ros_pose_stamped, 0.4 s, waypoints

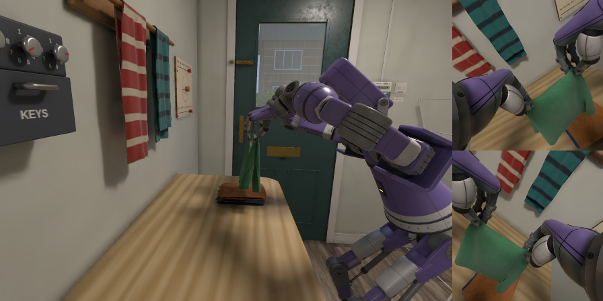R 563 -79 297, 16 7 -98, 98 11 17, 0, tips 13 43 122, 22 56 125, 5 59 126, -12 52 122. L 562 51 297, 16 -13 -98, -98 14 -17, 0, tips 17 -42 123, 16 -58 126, 4 -55 124, -13 -50 122. Base. Camera 623 962 449, 6 -98 -21, -100 -6 2
right_pose: {position: {x: 0.5632, y: -0.0792, z: 0.2970}, orientation: {x: 0.660, y: 0.746, z: 0.082, w: 0.037}}
right_gripper: {position: 0.0004}
right_thumb: {thumb_x: 0.0130, thumb_y: 0.0425, thumb_z: 0.1222}
right_index: {index_x: 0.0224, index_y: 0.0564, index_z: 0.1253}
right_middle: {middle_x: 0.0048, middle_y: 0.0595, middle_z: 0.1256}
right_ring: {ring_x: -0.0122, ring_y: 0.0519, ring_z: 0.1218}
left_pose: {position: {x: 0.5618, y: 0.0514, z: 0.2968}, orientation: {x: -0.650, y: 0.753, z: -0.099, w: 0.018}}
left_gripper: {position: 0.0000}
left_thumb: {thumb_x: 0.0173, thumb_y: -0.0423, thumb_z: 0.1231}
left_index: {index_x: 0.0160, index_y: -0.0576, index_z: 0.1261}
left_middle: {middle_x: 0.0041, middle_y: -0.0550, middle_z: 0.1243}
left_ring: {ring_x: -0.0126, ring_y: -0.0500, ring_z: 0.1220}
base: {forward: 0.0000, left: 0.0000, turn_left: 0.000}

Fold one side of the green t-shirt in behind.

right_pose: {position: {x: 0.5626, y: -0.0785, z: 0.2974}, orientation: {x: 0.660, y: 0.745, z: 0.082, w: 0.038}}
right_gripper: {position: 0.0000}
right_thumb: {thumb_x: 0.0187, thumb_y: 0.0654, thumb_z: 0.1113}
right_index: {index_x: 0.0196, index_y: 0.0407, index_z: 0.1182}
right_middle: {middle_x: 0.0043, middle_y: 0.0501, middle_z: 0.1209}
right_ring: {ring_x: -0.0122, ring_y: 0.0534, ring_z: 0.1217}
left_pose: {position: {x: 0.5613, y: 0.0523, z: 0.2972}, orientation: {x: -0.653, y: 0.750, z: -0.102, w: 0.020}}
left_thumb: {thumb_x: 0.0187, thumb_y: -0.0662, thumb_z: 0.1117}
left_index: {index_x: 0.0196, index_y: -0.0376, index_z: 0.1178}
left_middle: {middle_x: 0.0046, middle_y: -0.0479, middle_z: 0.1208}
base: {forward: -0.0342, left: 0.0500, turn_left: 0.000}
